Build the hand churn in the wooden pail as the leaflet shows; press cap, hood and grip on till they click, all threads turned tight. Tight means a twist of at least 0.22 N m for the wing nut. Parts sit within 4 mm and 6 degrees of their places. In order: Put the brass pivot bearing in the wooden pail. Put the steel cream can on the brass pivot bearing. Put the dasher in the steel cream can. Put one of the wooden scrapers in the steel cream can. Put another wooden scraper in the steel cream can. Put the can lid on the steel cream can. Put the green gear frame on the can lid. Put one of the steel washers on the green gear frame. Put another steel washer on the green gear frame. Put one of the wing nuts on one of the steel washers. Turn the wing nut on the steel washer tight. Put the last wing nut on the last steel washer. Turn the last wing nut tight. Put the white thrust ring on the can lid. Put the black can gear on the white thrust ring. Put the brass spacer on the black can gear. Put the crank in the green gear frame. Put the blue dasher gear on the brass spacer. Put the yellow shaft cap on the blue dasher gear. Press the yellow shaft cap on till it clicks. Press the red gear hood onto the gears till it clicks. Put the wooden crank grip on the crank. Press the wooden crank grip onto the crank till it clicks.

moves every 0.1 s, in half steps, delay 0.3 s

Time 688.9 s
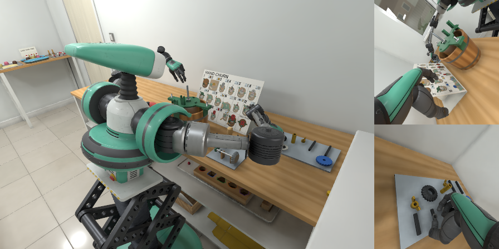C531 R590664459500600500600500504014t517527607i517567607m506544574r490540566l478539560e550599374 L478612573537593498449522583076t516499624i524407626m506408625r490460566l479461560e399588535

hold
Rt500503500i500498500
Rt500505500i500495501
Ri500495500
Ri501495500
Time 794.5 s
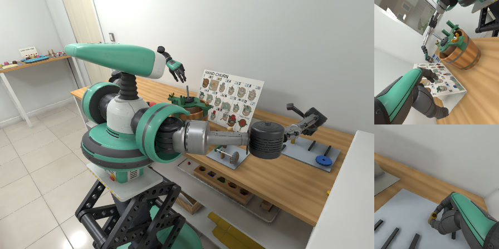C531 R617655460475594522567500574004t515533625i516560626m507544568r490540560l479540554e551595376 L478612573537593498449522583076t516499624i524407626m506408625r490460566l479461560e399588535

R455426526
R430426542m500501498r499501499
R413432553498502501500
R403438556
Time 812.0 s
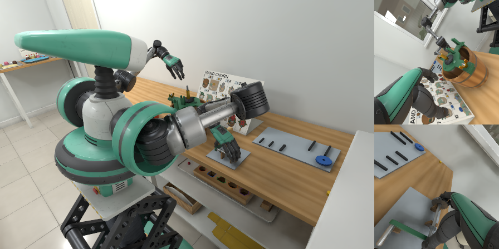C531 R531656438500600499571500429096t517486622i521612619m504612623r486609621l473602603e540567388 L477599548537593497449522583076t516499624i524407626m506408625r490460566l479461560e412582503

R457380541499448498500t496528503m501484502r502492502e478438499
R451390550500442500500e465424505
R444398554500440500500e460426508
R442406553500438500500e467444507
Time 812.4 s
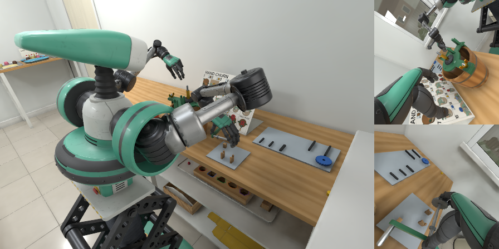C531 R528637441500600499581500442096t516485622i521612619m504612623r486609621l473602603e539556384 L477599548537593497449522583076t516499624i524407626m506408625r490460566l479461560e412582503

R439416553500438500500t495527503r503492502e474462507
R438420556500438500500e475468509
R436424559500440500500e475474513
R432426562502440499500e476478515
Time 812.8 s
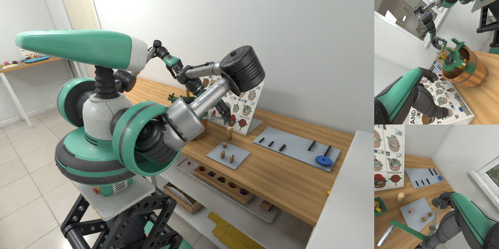C531 R517613452500600499599499484096t516486622i521612619m504612623r486609621l473603603e532542385 L477599548537593497449522583076t516499624i524407626m506408625r490460566l479461560e412582503

R426430566503440501500e475482520
R420434567501440502500e470486528
R413444572500442500500e470500543
R409458577502446499500t495526503m500483503e465506553
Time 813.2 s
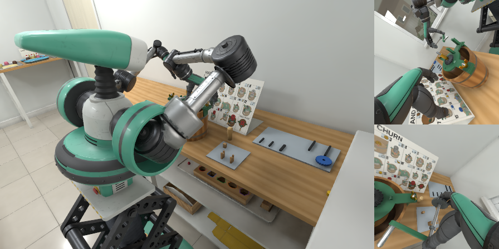C531 R504598464501600498596499527096t515486622i522612619m504612623r487609621l473603603e527537388 L477599548536593497449522583076t516499624i524407626m506408625r490460566l479461560e412582503

R416486569503454501500e468512554
R433518554501464502500e476516544
R456542532501476502500
R481550515
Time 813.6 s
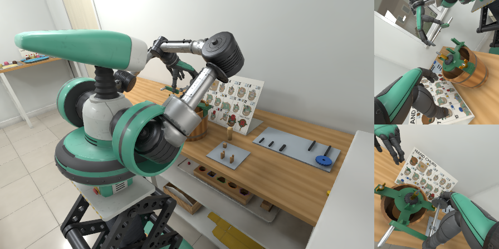C531 R487587479502600499577500563096t515486622i522612619m504612623r487609621l473603603e520536396 L477599548536593497449522583076t516499624i524407626m506408625r490460566l479461560e412582503

R497538502503496501500
R502520499t497525503m500482502r503490502
hold
hold
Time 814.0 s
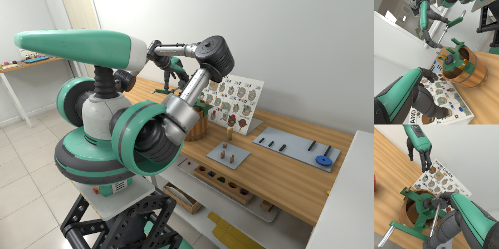C531 R476593487501600499564500577096t514486622i522612620m504612624r487610621l473603603e517539403 L477599548537593497449522583076t516499624i524407626m506408625r490460566l479461560e412582503

hold
R500502500503500505500
R500510500505500508500
R502526499505502508500t498524503i497488504m501481502
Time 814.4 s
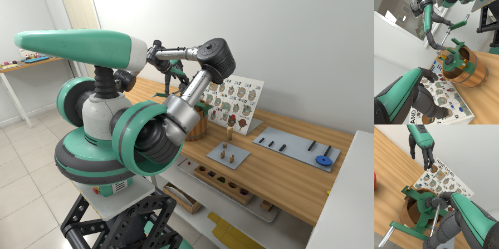C531 R477596487501600500564500577096t514486622i522611620m504612624r487609620l472603603e518541404 L477599548537593497449522583076t516499624i524407626m506408625r490460566l479461560e412582503

R502538499503502505500
R500536500502500503500
R497526499e501504502
R499520498
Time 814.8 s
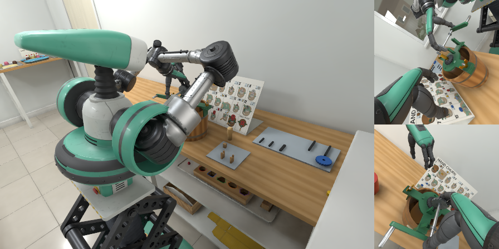C531 R476599487497600502564500577096t514486622i522611620m504612624r487609620l472604603e520542403 L477599548537593497449522583076t516499624i524407626m506408625r490460566l479461560e412582503

R499516498
R500510500
hold
hold
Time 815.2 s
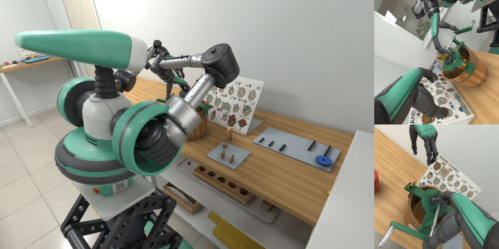C531 R476606487495600503564501577096t515486622i522612620m504612624r487609620l472604603e521544404 L477599548537593497449522583076t516499624i524407626m506408625r490460566l479461560e412582503

R499502498t498512503i499493503m500491502r502495501l500501500
Rt500501500i500500501m500500501r500500501
Rt500499499i500501499m500501499r500501499
Rt500499499i499501498m500502498r500502499l500501499
Rt500498499i499501498m500502498r500502498l500502499
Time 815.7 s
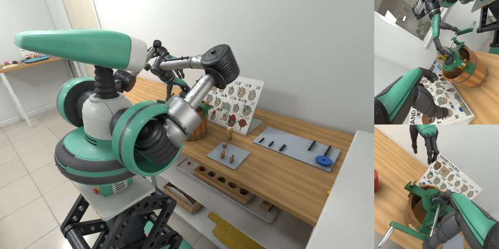C531 R476607487496600503564500577096t515485622i521612620m504612624r487609620l472604603e521545404 L477599548537593497449522583076t516499624i524407626m506408625r490460566l479461560e412582503

Rt500498499l500502499
R500486500i500501499m500502499
R500464500i500500501
R502440499i500498502
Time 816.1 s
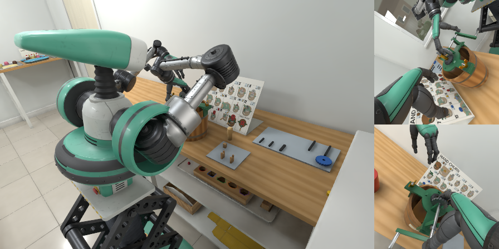C531 R476607487496600503564500577096t515483620i521615618m504614622r486612619l472605602e521545404 L477599548537593497449522583076t516499624i524407626m506408625r490460566l479461560e412582503

R505426497t500499499i500497502m500501499r501502499l500501499
R515434493500502500500t500498499i500497502l500504497
R527454490500504500500m500499499r501502499e507482477
R527478490500504500500i500500501m500498500l499506495
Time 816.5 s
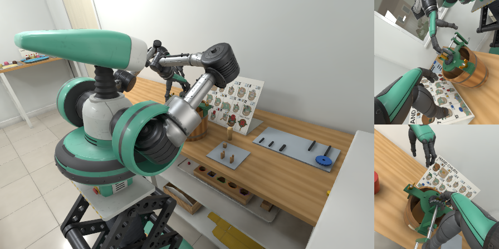C531 R476601487495600503564501577096t515481620i521615618m504616621r486612618l472606601e521543403 L477599548537593497449522583076t516499624i524407626m506408625r490460566l479461560e412582503

R515492493i500501500l499504497
Rl499504497
hold
hold
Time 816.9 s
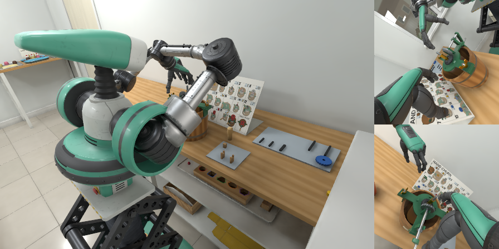C531 R481591486495600503566501576096t515480619i521613620m504615620r487615617l473608600e522540399 L477599548537593497449522583076t516499624i524407626m506408625r490460566l479461560e412582503

hold
Rl500503498
Rt500501501i498498501m500489502r500496501
R500498500t500504502i496496502m500458495r500475502l500489506
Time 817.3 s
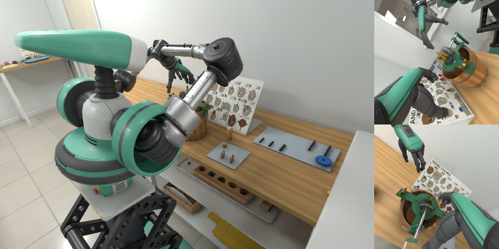C531 R481591486496600503566501575096t515480619i521614620m504615621r487615617l472610598e522540398 L477599548537593497449522583076t516499624i524407626m506408625r490460566l479461560e412582503

Rt500507503i495493503m501438475r501438486l504453508
Rt500507504i496494503m502446460r502435459l507431485
Rm500472460r502457453l506445458
Ri498499500m500491478r502487465l503476460
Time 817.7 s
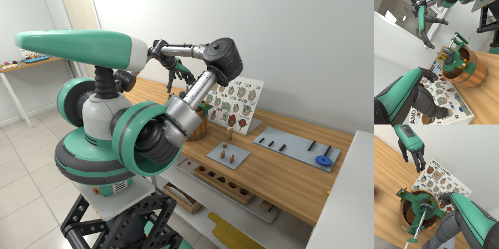C531 R481591486496600503566501575096t515481619i519612621m504598622r487606619l472609599e522540398 L477599548537593497449522583076t516499624i524407626m506408625r490460566l479461560e412582503

Ri499499500m501498493r501498485l500497476
Rm500499497l500500492
Rr500500498l501500496
Rr500500499
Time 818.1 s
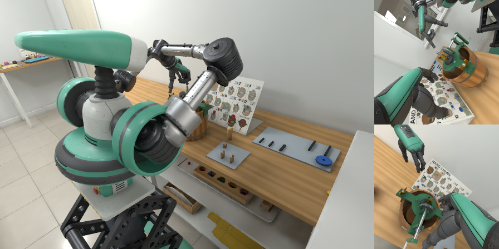C531 R481591486496600503566501575073t515488623i516606624m506544577r490541573l479539568e522540398 L477599548537593497449522583076t516499624i524407626m506408625r490460566l479461560e412582503

hold
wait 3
R521506492t500509502i499490502
R545514481t500511502i499488502
R574524467500502500500t500509501i500490501
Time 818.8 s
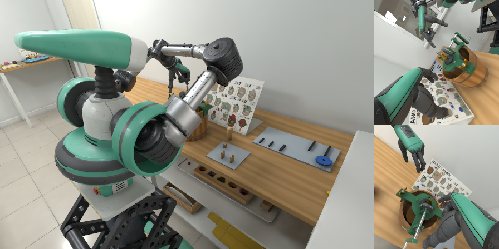C531 R481591486496600503566501575072t515488623i516606623m506543574r490540566l479539560e522540398 L477599548537593497449522583076t516499624i524407626m506408625r490460566l479461560e412582503

R592530458501506502500t500505500i500494500e552520436
R608534453501510502500t500504500i500496500e551522427
R613534450501514502500t500501500i500498500e550526421
R614536449500516500500t500513501i501486501m500500499r500500498l500500499e545532422
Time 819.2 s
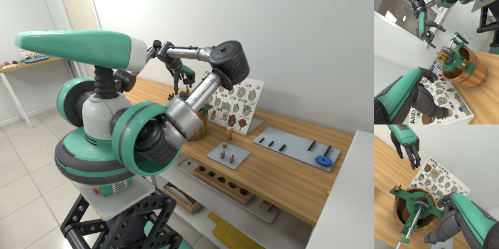C531 R489593482496600503566500575056t515498625i515594625m506543574r490540566l479539560e528542393 L477599548537593497449522583076t516499624i524407626m506408625r490460566l479461560e412582503

R614536449501516502500t500502500i500499500m501500500r500500499l500500499e538534422
R616538451501518502500t500510500i500492500m500500499r500500499e530532424
R616534451503520501500t500496499i500507499m500500501r500500501l500500501
R616532451503522501500
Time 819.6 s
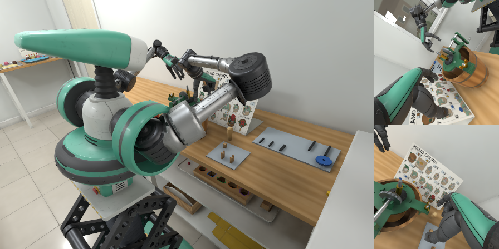C531 R511600473495600505572500569048t515503625i515588626m506543574r490540566l479539560e538547377 L477599548537593497449522583076t516499624i524407626m506408625r490460566l479461560e412582503

R614534449503522501500
R614536449501522502500t500498500e509530440
R614536449503522501500e504522446
R616534451503522501500
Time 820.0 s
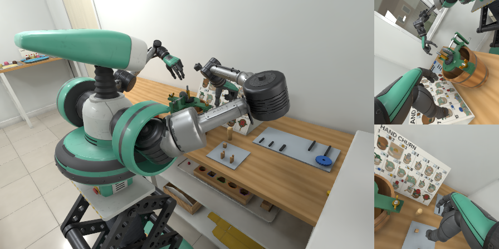C531 R535608463494600507581501559046t515505624i515588625m506543574r490540566l479539560e543555362 L477599548537593497449522583076t516499624i524407626m506408625r490460566l479461560e412582503

R616534451503524501500
R614536449502524499500
R613538450502524499500
R613538450503522501500e499518477
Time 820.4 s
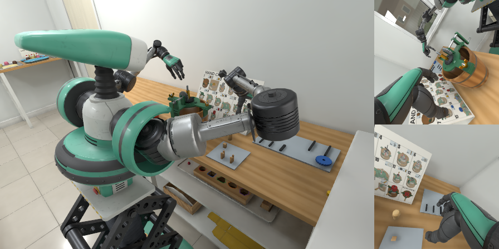C531 R558615453494599510589501546049t515503624i515590625m506543574r490540566l479539560e545561351 L477599548537593497449522583076t516499624i524407626m506408625r490460566l479461560e412582503

R614538452504522500500e500512488
R614538452504520500500
R613540450502520499500
R613542450502520499500
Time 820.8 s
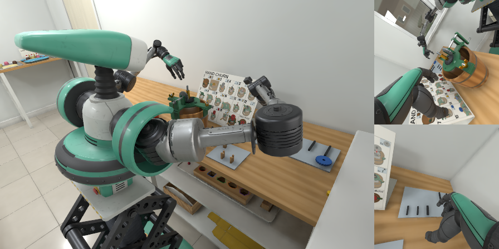C531 R582623443495599512595501531049t515503624i515590625m506543574r490540566l479539560e545566345 L477599548537593497449522583076t516499624i524407626m506408625r490460566l479461560e412582503

R612544453503518498500
R610546454503516498500e506518529
R606550454502514499500e507518541
R592556463502512499500
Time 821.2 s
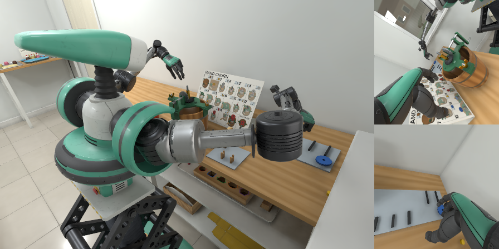C531 R602630434497599514598501519049t515503624i515590625m506543574r490540566l479539560e545569345 L477599548537593497449522583076t516499624i524407626m506408625r490460566l479461560e412582503

R575562469502508499500
R546558483
R520546494502502499500
R502526503
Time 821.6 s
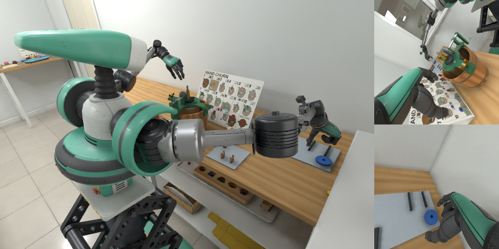C531 R627642424498599516600501507049t515503624i515590625m506543574r490540566l479539560e547574352 L477599548537593498449522583076t516499624i524407626m506408625r490460566l479461560e412582503

hold
R498500501
hold
R500504500
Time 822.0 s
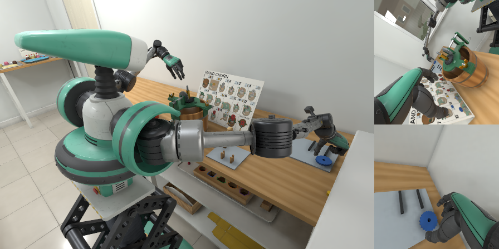C531 R633651421498599517600501505049t515503624i515590625m506543574r490540566l479539560e547580358 L477599548536593497449522583076t516499624i524407626m506408625r490460566l479461560e412582503

R498524501
R498544501499500498500
R498548501
R498538501
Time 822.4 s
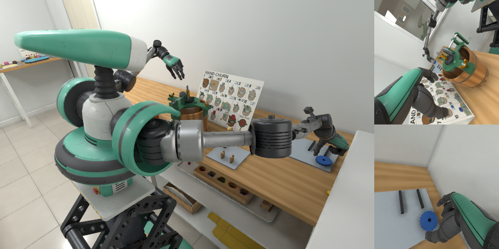C531 R633652422499599517600500505049t515503624i515590625m506543574r490540566l479539560e547580358 L477599548537593497449522583076t516499624i524407626m506408625r490460566l479461560e412582503

R500520500
hold
hold
Rt500503500i500495500
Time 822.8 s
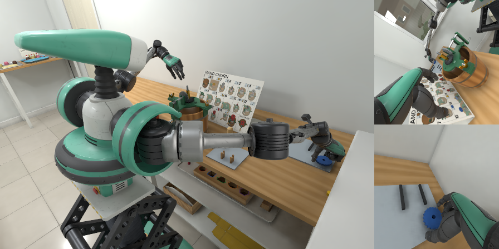C531 R632661422499599516600500505049t515503624i515590625m506543574r490540566l479539560e547584360 L477599548536593497449522583076t516499624i524407626m506408625r490460566l479461560e412582503

Rt500505500i500493500
Rt500505500
Rt500505500i500494500
Rt500504500i500494500
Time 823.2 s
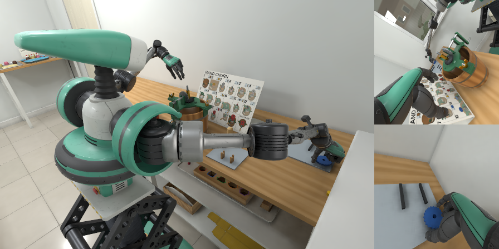C531 R632661422499599516600500505046t515505624i515588625m506543574r490540566l479539560e547584361 L477599548537593497449522583076t516499624i524407626m506408625r490460566l479461560e412582503

Rt500504500i500494500
Rt500499500i500500501
Rt500504500i500496500m500500499r500500499l500500499
Rt500508500i500492500m500500497r500500497l500500497
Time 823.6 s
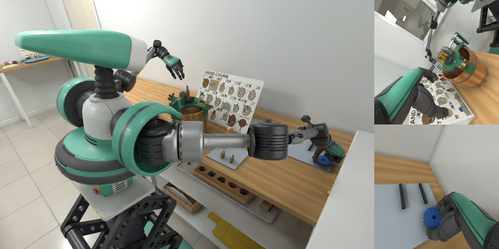C531 R633661422499599516600500505037t515510624i515581625m506543574r490540566l479539560e547584361 L477599548537593497449522583076t516499624i524407626m506408625r490460566l479461560e412582503

Rt501512499i501488498l501500497
Ri501489499m500500497r500500497
Rt501513499i501488499m500500497r500500497l501501497
Rm500500497r500500497
Rm500500497r500500497l500500498
Ri501488498m500500497r500500497l500500498
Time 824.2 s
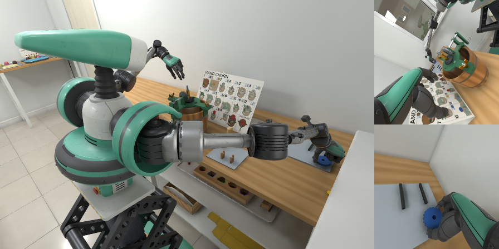C531 R633661422499599516600500505036t515511624i515579625m506543571r490540563l479539557e547584361 L477599548537593497449522583076t516499624i524407626m506408625r490460566l479461560e412582503

R500496500
R498476501m500500497r500501497l500501498
R495452503
R476428515e502454473
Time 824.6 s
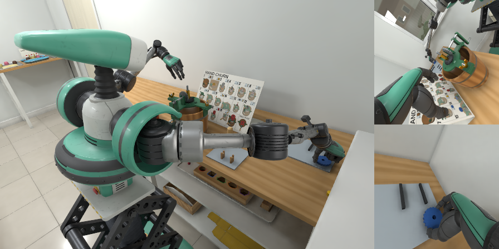C531 R632661422499599516600500505036t515511624i515579625m506543567r490540559l479540554e547584361 L477599548537593497449522583076t516499624i524407626m506408625r490460566l479461560e412582503

R453414530500498500500m500501498r499501499l500501499
R430410547500492500500
R417416555500486500500
R408424560499478503500r500502499
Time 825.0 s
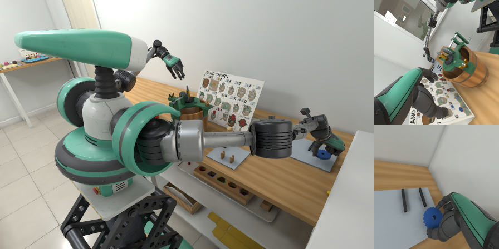C531 R630651424500599516600499505036t515511624i515579625m506544565r490541557l479541552e547580357 L477599548536593497449522583076t516499624i524407626m506408625r490460566l479461560e412582503

R404430561499474503500e497470483
R402432562499470503500e496470490
R400434563500468500500e497474495
R399436564500464500500e497478499
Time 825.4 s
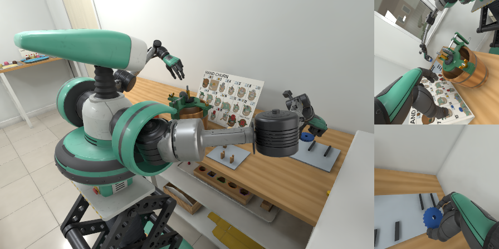C531 R613635435498599516599500516036t515511624i515579625m506545563r490543556l478542551e546572350 L477599548537593497449522583076t516499624i524407626m506408625r490460566l479461560e412582503

R397438562501462502500e498480504
R397438562499460503500e499476510
R397440562499460503500
R396442561500460500500
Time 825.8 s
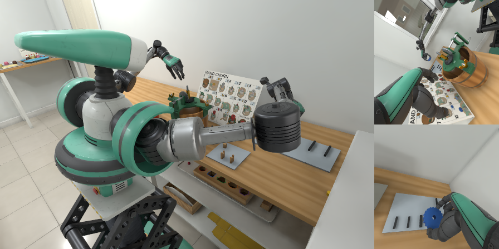C531 R593622447495599515593499538036t515511624i515579625m506545563r490543556l478542551e546566349 L477599548536593497449522583076t516499624i524407626m506408625r490460566l479461560e412582503

R395444562500458500500
R395446562501458502500e495474534
R395446562501458502500
R396446561501458502500
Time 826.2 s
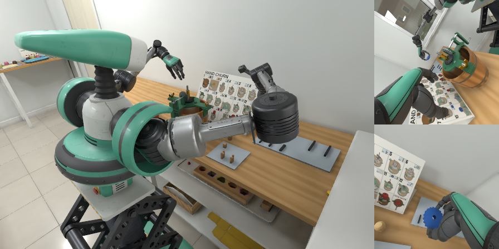C531 R572610460490599513579500562036t515511624i515579625m506545563r490543556l478542551e545562352 L477599548537593497449522583076t516499624i524407626m506408625r490460566l479461560e412582503

R394448560500460500500
R394450560500462500500e489478557
R391450559501462502500e484472560
R389452560501464502500
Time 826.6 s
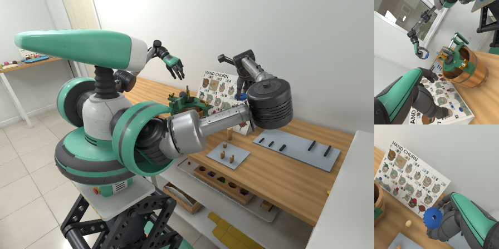C531 R550599472486599509557500582036t515511624i515579625m506545563r490543556l478542551e544557360 L477599548536593497449522583076t516499624i524407626m506408625r490460566l479461560e412582503

R389456560500466500500
R389458560500468500500
R389460560501472502500e465482576
R386466560501476502500e458480576
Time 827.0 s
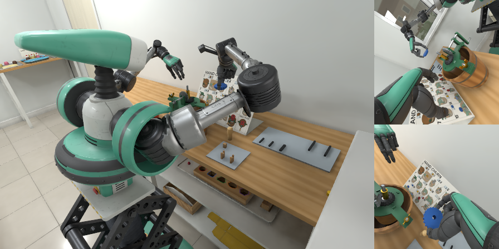C531 R531591483484599506537500593036t515511624i515579625m506545563r490543556l478542551e541552372 L477599548537593497449522583076t516499624i524407626m506408625r490460566l479461560e412582503

R387472557501480502500e453480575
R399492550500488500500
R420512539
R451532524
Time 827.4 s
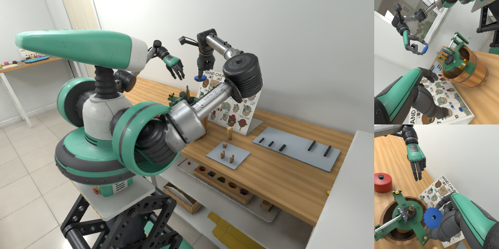C531 R505582496483599502515501599036t515511624i515579625m506545563r490543556l478542551e534549388 L477599548536593497449522583076t516499624i524407626m506408625r490460566l479461560e412582503

R480538510503500501500
R496528500
hold
hold
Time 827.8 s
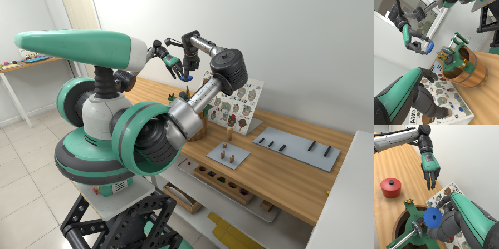C531 R491584503483599501511501599036t515511624i515579625m506545563r490543556l478542551e527548399 L477599548537593497449522583076t516499624i524407626m506408625r490460566l479461560e412582503

hold
R502508499
R503518501498500501500
R503522501
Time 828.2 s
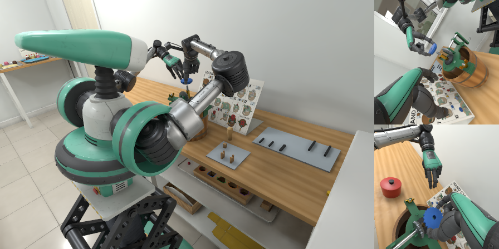C531 R490588503483599502511500599036t515511624i515579625m506545563r490543556l478542551e528549399 L477599548537593497449522583076t516499624i524407626m506408625r490460566l479461560e412582503

R500518500
R500520500e502502499
R499524498e503504498
R499526498t499513499e502502499
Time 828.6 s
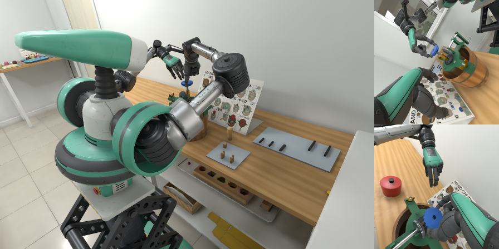C531 R491592503482598501511501599036t515511624i515579625m506545563r490543556l478542551e528550399 L477599548537593497449522583076t516499624i524407626m506408625r490460566l479461560e412582503

R500526500e504510500
R500516500e503506498
hold
Rt501512499
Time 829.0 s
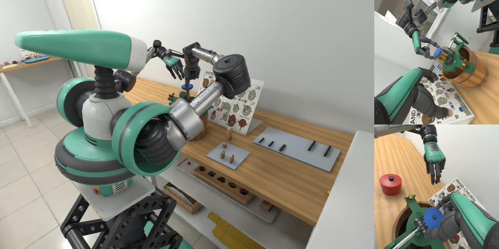C531 R491596503483598501511501599036t514511624i515579625m506545563r490543556l478542551e529551399 L477599548537593497449522583076t516499624i524407626m506408625r490460566l479461560e412582503

hold
Rt501509499i501491499
Rt500503500i500497500
Rt500499500i500501500
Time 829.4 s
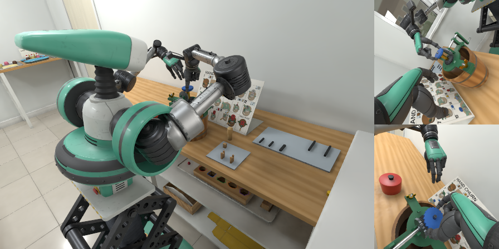C531 R491598503482598501511501599036t514511624i515579625m506545563r490543556l478542551e529552399 L477599548537593497449522583076t516499624i524407626m506408625r490460566l479461560e412582503

Rt500499500i500501500
Rt500498500i500502500
Rt500498500i500502500
Rt500495500i500507500m500500502r500499501l500499501
Rt501496500i500507500m500499506r500499502l500499504
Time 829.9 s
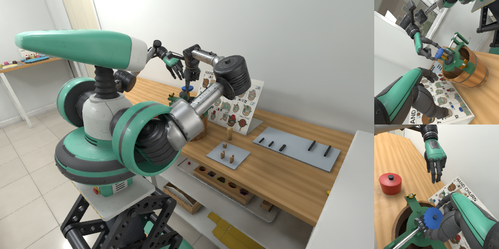C531 R491598503482598501511501599039t514509624i515581625m506545563r490543556l478542551e529552399 L477599548537593497449522583076t516499624i524407626m506408625r490460566l479461560e412582503

Rm500498507r500498506l500499503
Rm500499507r500499504l501499505
R500496500t501500500m500500505r500497504l501499504
R504482500r500498504l501499504
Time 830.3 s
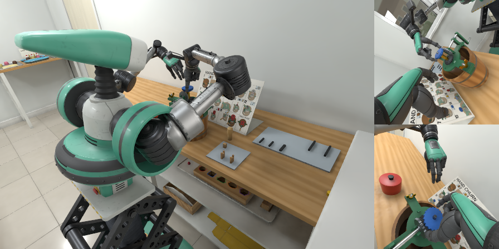C531 R491598503482598501511501599046t514505624i515588625m506544567r490542558l478540554e529552399 L477599548537593497449522583076t516499624i524407626m506408625r490460566l479461560e412582503

R506464498m500501502
R511448498500502500500
R512440497500504500500r500501501l500500501
R516448495500506500500r500501501
